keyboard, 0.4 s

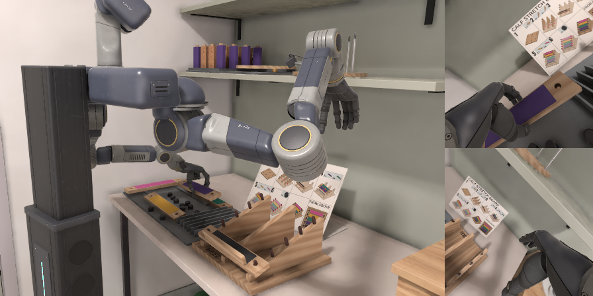R 296 151 981, 0 100 0, 66 0 75, 96, tips 15 -12 123, 21 106 124, 4 106 125, -13 107 122, -28 104 102. L -89 514 1538, 22 96 15, -79 27 -54, 48, tips 15 -15 124, 24 -78 125, 6 -79 125, -10 -40 60, -21 -41 54. Base. Camera 604, 0 21 98, 100 -2 0

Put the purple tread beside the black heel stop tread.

L> d28 r57 s84 i1 l1 x15 thumb 0 6 1 index 0 -3 1 middle 0 -2 1 ring 0 -1 -2 little 0 0 -1
